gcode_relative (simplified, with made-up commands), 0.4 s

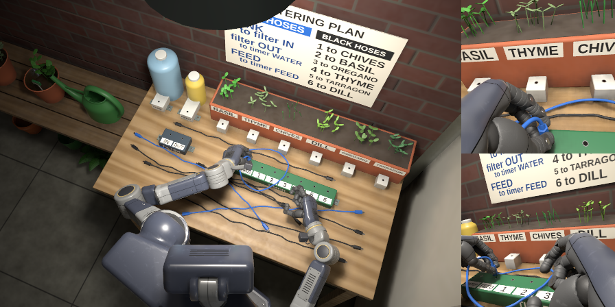R 465 41 964, 0 85 -52, 88 24 40, 18, tips 17 25 106, 17 71 108, 6 43 74, -10 40 66, -22 39 60. L 517 249 916, 36 -33 -87, -77 -63 -9, 0, tips 21 -40 124, 24 -61 126, 6 -49 121, -10 -43 56, -22 -42 51. Base. Camera -24 -114 2372, 33 27 -91, 61 -79 -2

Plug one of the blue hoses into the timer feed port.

T1 G91 G1 X2.0 Y3.9 Z11.3 A-1.4 B7.1 C0.3 S14.7
T1 M100 (thumb) -0.2 -2.1 0.1
T1 M100 (index) 1.3 -3.8 0.1
T2 G91 G1 X-9.3 Y-23.5 Z27.7 A-5.7 B-2.5 C-2.7 S0.0
T2 M100 (thumb) -0.3 5.6 2.6
T2 M100 (index) 0.0 -2.4 1.1
T2 M100 (middle) -0.3 -1.8 1.8
